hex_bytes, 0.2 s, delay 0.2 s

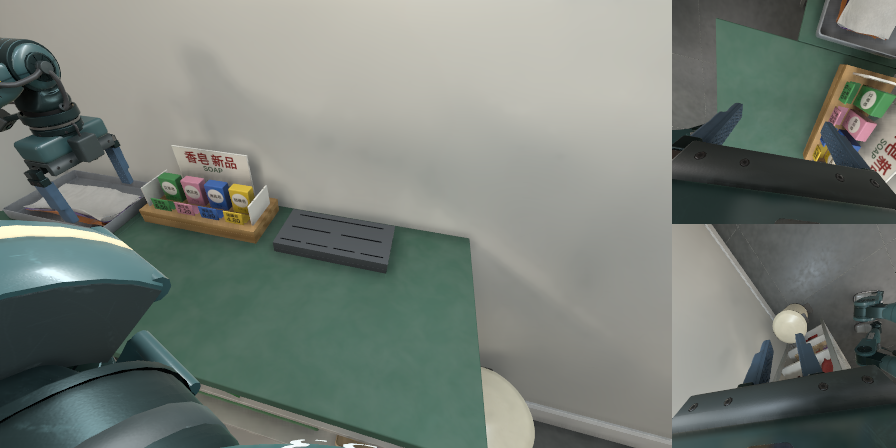R 457 303 98, 18 98 11, -60 20 -78, 32. L -418 309 448, 0 100 1, 26 0 97, 110. Base. Head 36 40. Camera 487, 0 64 77, 100 0 0

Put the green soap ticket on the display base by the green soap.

800800800800800800B49800800800800800800000800800800800800
